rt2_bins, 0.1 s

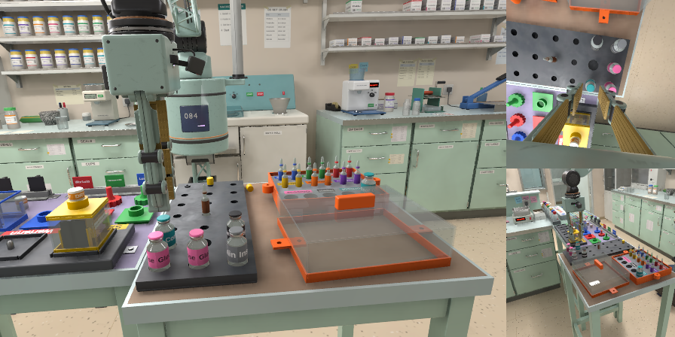R 1060 23 121, 0 0 -100, 100 -1 0, 41. Base. Camera 1572 137 306, -96 8 -29, 9 100 -3

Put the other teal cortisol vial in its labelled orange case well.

0 128 128 120 128 128 128 196 128 128 128
